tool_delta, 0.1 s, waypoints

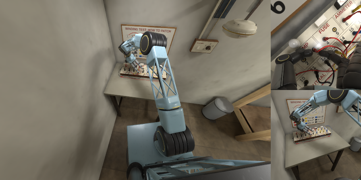R -9 723 890, 37 92 14, 57 -11 -82, 17, tips 0 -21 158, 30 125 157, 0 19 160, -30 123 158. Base. Camera 786, 0 81 59, 100 0 0

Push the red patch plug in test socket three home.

R505500496497498495501t500500500i500500500m500500500r500501499 B500500500
